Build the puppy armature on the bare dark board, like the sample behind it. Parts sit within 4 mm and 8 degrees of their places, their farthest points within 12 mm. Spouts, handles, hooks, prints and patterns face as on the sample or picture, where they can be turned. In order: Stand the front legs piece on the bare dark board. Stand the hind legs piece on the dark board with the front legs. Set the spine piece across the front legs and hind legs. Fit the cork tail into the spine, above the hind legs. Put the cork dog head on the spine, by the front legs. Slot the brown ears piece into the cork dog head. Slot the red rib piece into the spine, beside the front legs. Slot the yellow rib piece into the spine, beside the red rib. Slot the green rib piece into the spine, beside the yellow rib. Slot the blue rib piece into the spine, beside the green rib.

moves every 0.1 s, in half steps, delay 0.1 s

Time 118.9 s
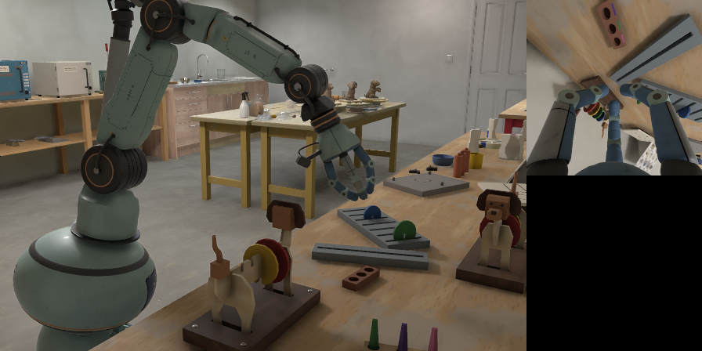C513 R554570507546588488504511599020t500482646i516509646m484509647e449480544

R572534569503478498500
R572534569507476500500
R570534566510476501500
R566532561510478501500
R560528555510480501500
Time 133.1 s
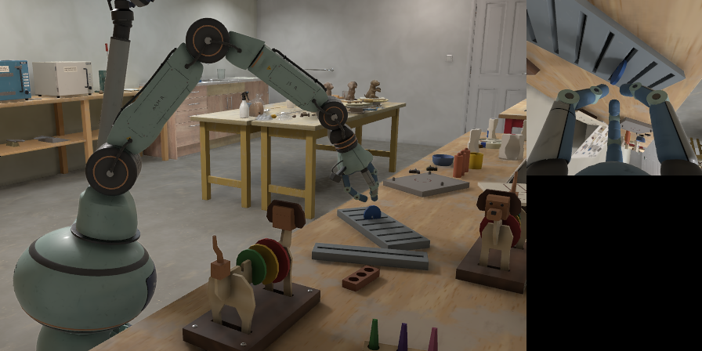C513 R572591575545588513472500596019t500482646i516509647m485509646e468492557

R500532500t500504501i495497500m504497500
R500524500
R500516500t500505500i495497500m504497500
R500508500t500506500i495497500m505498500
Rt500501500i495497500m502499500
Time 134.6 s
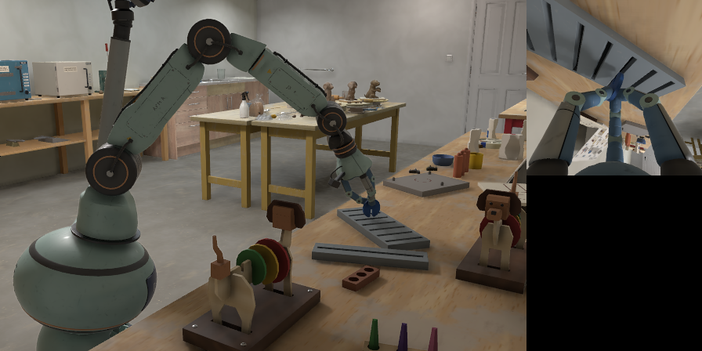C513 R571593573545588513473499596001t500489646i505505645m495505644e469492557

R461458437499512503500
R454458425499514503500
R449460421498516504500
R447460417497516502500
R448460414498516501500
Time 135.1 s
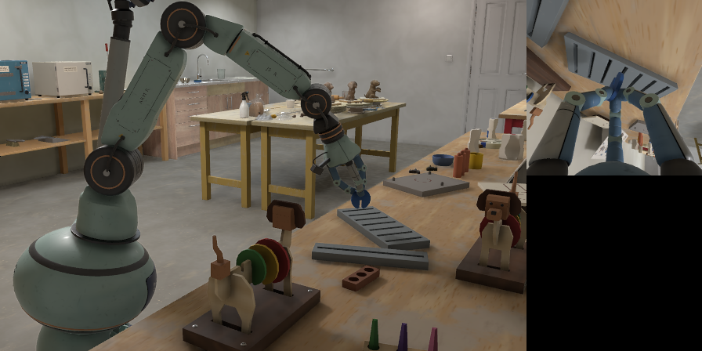C513 R558580552545589506487500599001t500489646i505505645m495505644e453482551

R447460413499516503500
R446460415498516504500
R447460417497516502500
R448460414498518501500
R448460414499518503500
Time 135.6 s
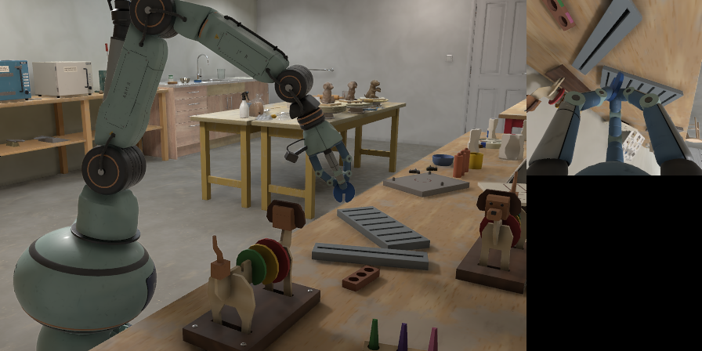C513 R545570530544590499500501600001t500489646i505505645m495505644e441477550

R448460414498516501500
R446460415498516501500
R447460417498516501500
R448460414498518501500
R448460414498518501500
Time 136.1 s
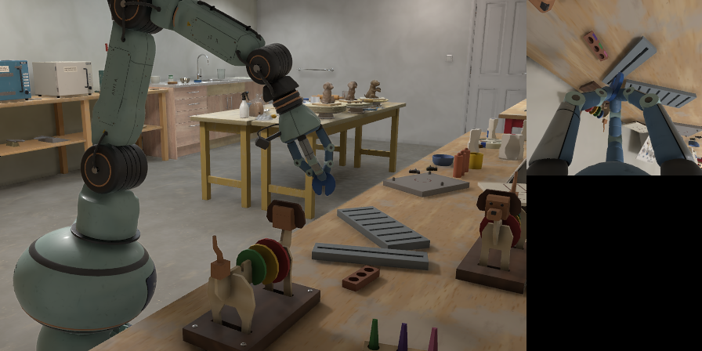C513 R531559507544590492515501599001t500489646i505505645m495505644e431474551

R449460416498516501500
R448460414498516501500
R448462414500516500500
R448466414499516498500
R448480414499516498500
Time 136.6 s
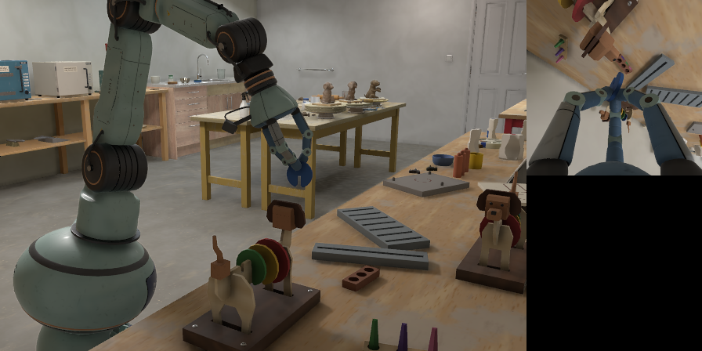C513 R515547481542589485532501595001t500489646i505505645m495505644e429473552

R449494416500516500500
R450516418500516500500
R451536420499516498500
R450550422499516498500
R452558426499514498500
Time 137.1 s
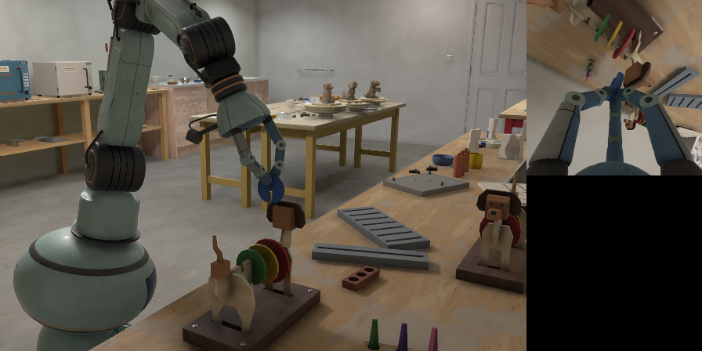C513 R502551460542589480544500590001t500489646i505505645m495505644e432474547

R458558432499514498500
R463552440500512500500
R470542453500510500500
R478528466
R488516484498504501500
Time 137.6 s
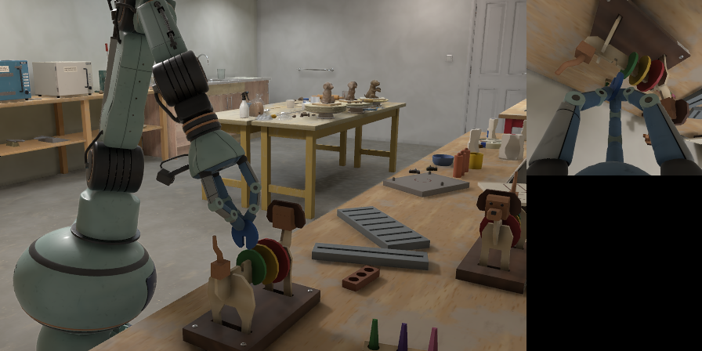C513 R492565443540588476553499585001t500489646i505505645m495505644e436476535

R496506493
hold
R500500500
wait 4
R500502500
R500506500
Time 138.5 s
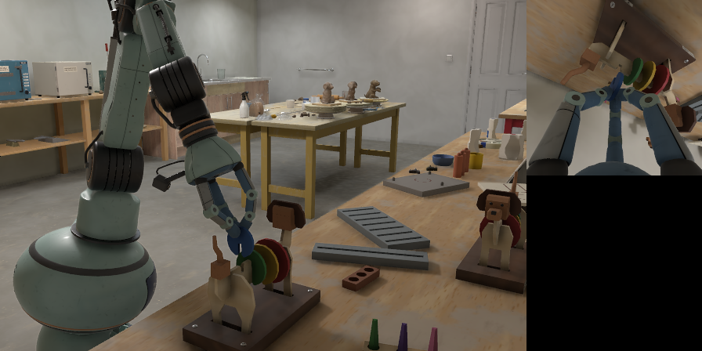C513 R491566442540588475554500584001t500489646i505505645m495505644e437477533

R500510500498500501500
R500514500
R500518500499502503500
R500524500
R500526500
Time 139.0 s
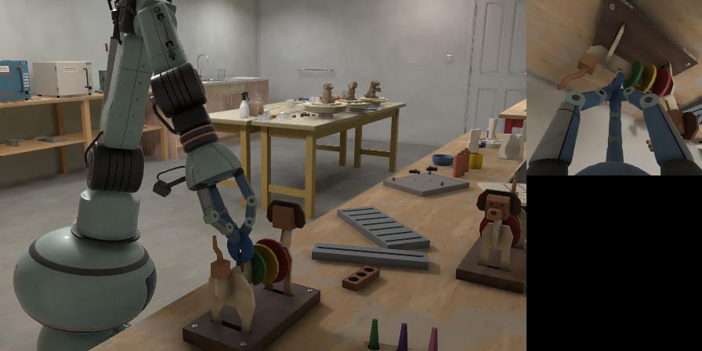C513 R491569442538589474555501584001t500489646i505505645m495505644e438477532

R500526500
R500526500i473482475
R500526500498500501500
R501522502
R501520502
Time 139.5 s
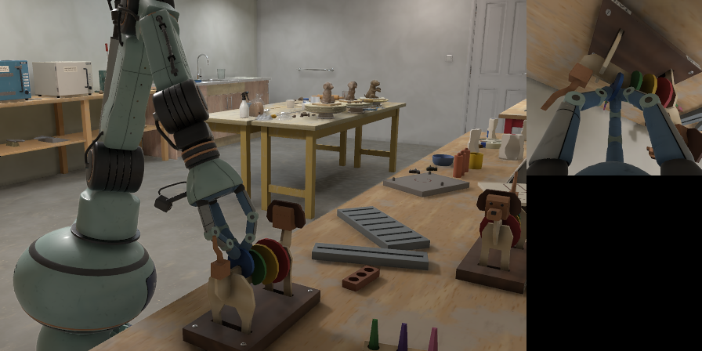C513 R491577442538589473555502584001t500489646i505505645m495505644e439478530

R500518500
R500514500
R500514500
R500514500
R501514502t500524484
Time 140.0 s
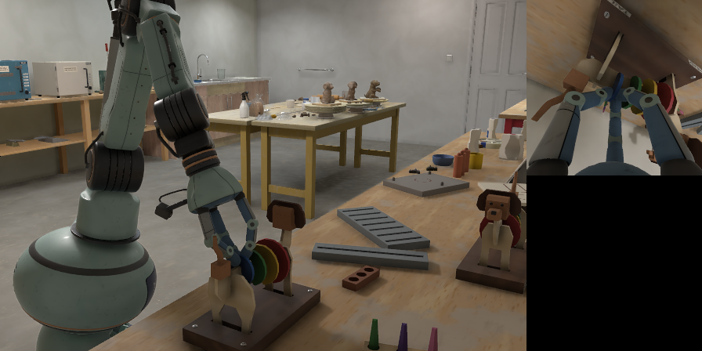C513 R491579442538588472555503584001t500490645i505505645m495506644e440478529

R503514501
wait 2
R502508499t500513493i485490489m515490490
R500502500500500500500t500501500i499500500m501500500
Rt500498500i502501500m498501500
R502502499t500496500i503501500m497501500
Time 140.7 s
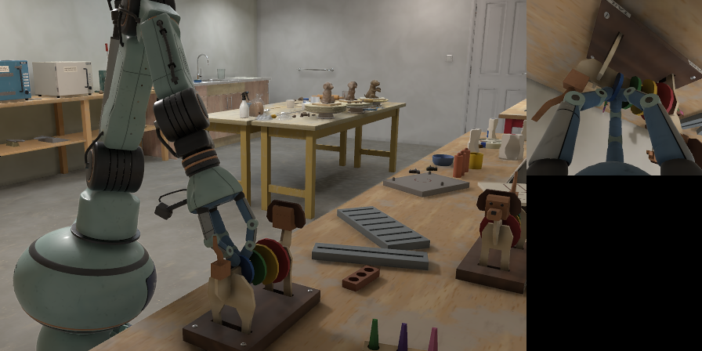C513 R491579442538588472555503583004t500489646i506507646m494507645e439478530

R503498501t500496499i503501499m497501499
R503494501
R503482501t500498500
R501472502t500494501i509504501m492503501
R497460506t500483502i518509502m482508502
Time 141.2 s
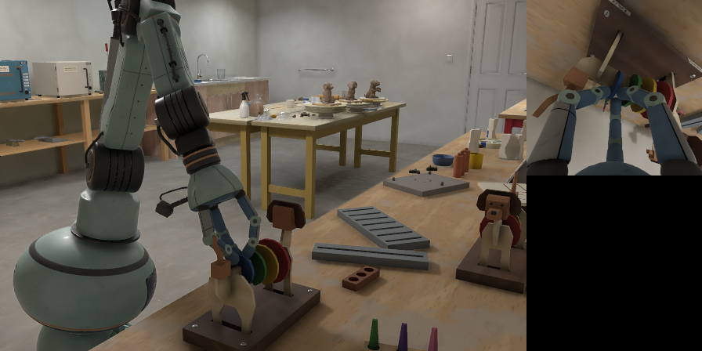C513 R492577442538588472555503583010t500485645i509508645m491508644e439478530

R493452511498500501500i517508501m483508502
R486450515i512505501m488506501
R483448522498500501500t500496500
R480448525497502502500
R478450526498502504500
